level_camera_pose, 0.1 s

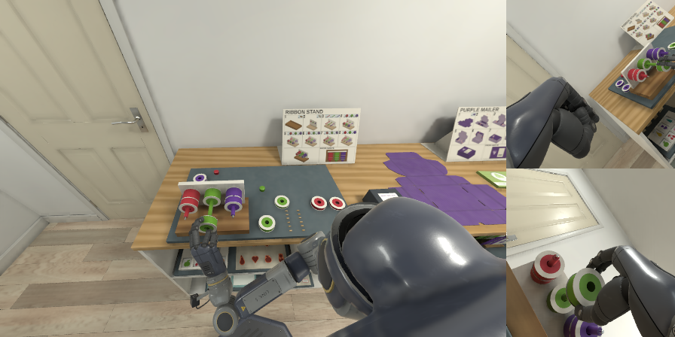R -148 507 276, -5 0 100, -50 -87 -2, 56, tips 15 11 124, 24 82 126, 6 82 125, -10 42 56, -22 42 51. L -507 285 72, 16 91 39, -34 42 -84, 0, tips 21 -44 80, 18 -47 124, 6 -44 74, -10 -40 66, -22 -39 60. Base. Head -33 42. Camera 633, 0 67 74, 100 0 0
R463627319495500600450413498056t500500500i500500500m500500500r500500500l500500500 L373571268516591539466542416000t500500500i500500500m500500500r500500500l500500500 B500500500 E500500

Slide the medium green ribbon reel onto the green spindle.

R463627319496499600450413497041t501521497i499489499m500488498r500499501 Lt500499501i499499500
